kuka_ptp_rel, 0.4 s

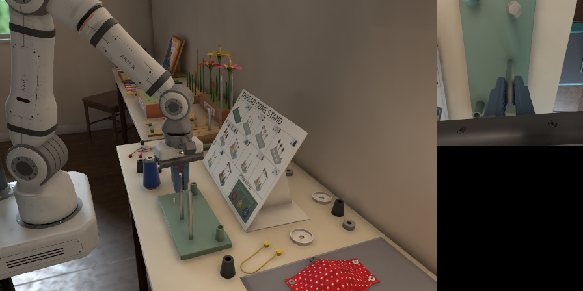R joints 29 6 129 0 45 58, 381 -175 120, 0 0 -100, -100 -6 0, 11. Torso joints 393. Base. Camera 159 -901 576, 38 83 -41, 91 -41 1

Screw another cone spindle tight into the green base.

PTP_REL {A1 -0.07, A2 0.05, A3 -0.03, A4 0.02, A5 0.13, A6 46.91}
GRIP(0.0)
